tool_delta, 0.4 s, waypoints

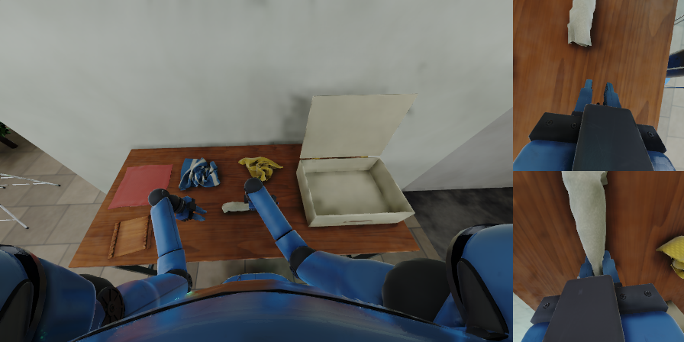R -12 816 381, 0 100 9, -4 -9 99, 18. L -261 788 319, 53 85 3, 5 0 -100, 25. Base. Camera 858, 0 80 60, 100 0 0

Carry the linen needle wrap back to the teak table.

R500479513483500499491 L500500500 B500500500
